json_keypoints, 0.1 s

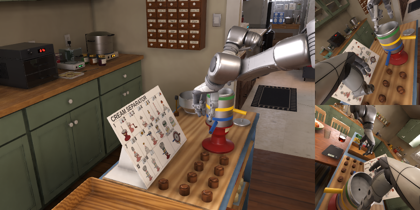R 527 61 314, 1 9 -100, 34 94 9, 74, tips 9 -11 133, 16 112 134, 7 47 82, -11 43 74. L 528 311 269, 0 1 -100, -76 64 0, 39, tips 14 -23 134, 26 -79 136, 7 -79 135, -11 -43 71. Base. Camera 267 1254 679, 41 -84 -35, -90 -43 -2
{"right": {"points": [525.6, 49.7, 433.2, 510.6, 16.8, 309.4, 542.5, 105.1, 318.0], "thumb": [8.7, -10.7, 132.8], "index": [16.1, 112.4, 133.8], "middle": [6.6, 47.4, 81.8], "ring": [-10.7, 43.2, 73.6]}, "left": {"points": [527.2, 310.1, 389.5, 504.9, 329.9, 269.5, 550.2, 291.8, 269.4], "thumb": [14.1, -23.4, 133.7], "index": [25.5, -79.0, 135.5], "middle": [6.6, -78.6, 135.1], "ring": [-10.7, -43.1, 70.9]}, "base": [0.0, 0.0, 0.000]}

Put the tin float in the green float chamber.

{"right": {"points": [525.4, 48.8, 434.8, 511.1, 17.7, 311.2, 541.6, 102.4, 319.4], "thumb": [8.7, -7.7, 133.8], "index": [16.1, 105.4, 135.8], "middle": [6.6, 46.8, 80.3], "ring": [-10.9, 43.4, 71.8]}, "left": {"points": [527.2, 310.1, 389.5, 504.9, 329.9, 269.6, 550.1, 291.8, 269.5], "thumb": [14.4, -23.3, 133.7], "index": [25.5, -78.3, 134.7], "middle": [6.6, -78.6, 135.0], "ring": [-10.7, -43.1, 70.5]}, "base": [0.1, 0.1, 0.000]}
